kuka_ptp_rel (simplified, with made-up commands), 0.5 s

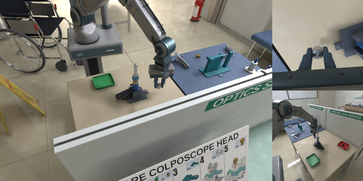R joints -30 49 0 78 0 54 -141, 590 309 58, -1 0 -100, -16 -99 0, 23. Torso joints 485. Base. Camera 1160 16 676, -66 20 -72, 28 96 1

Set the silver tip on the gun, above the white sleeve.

PTP_REL {A1 3.60, A2 -10.91, A3 0.31, A4 2.03, A5 -0.19, A6 8.87, A7 -9.54}
GRIP(0.0)
